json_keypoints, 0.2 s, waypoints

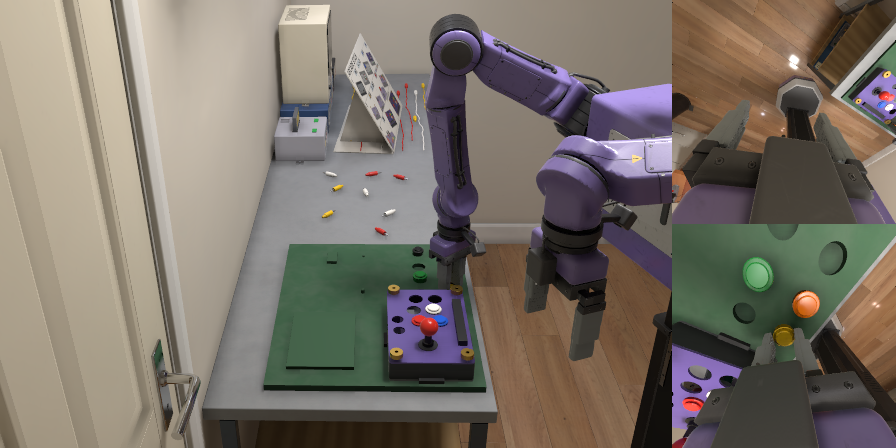R 278 -358 42, 0 0 -100, -94 -34 0, 29. L 439 242 391, 0 0 -100, 0 -100 0, 94. Base. Camera 939 897 982, -27 -83 -49, -95 32 -2
{"right": {"points": [277.9, -358.2, 162.0, 300.8, -350.1, 41.9, 254.3, -366.6, 42.1]}, "left": {"points": [439.1, 242.0, 511.0, 439.1, 185.0, 391.0, 439.1, 299.0, 391.1]}, "base": [0.0, 0.0, 0.000]}

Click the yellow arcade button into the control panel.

{"right": {"points": [278.0, -358.3, 157.5, 300.8, -350.2, 37.4, 254.3, -366.6, 37.5]}, "left": {"points": [439.1, 242.0, 511.0, 439.1, 185.0, 391.0, 439.1, 299.0, 391.0]}, "base": [-0.2, 0.0, 0.000]}
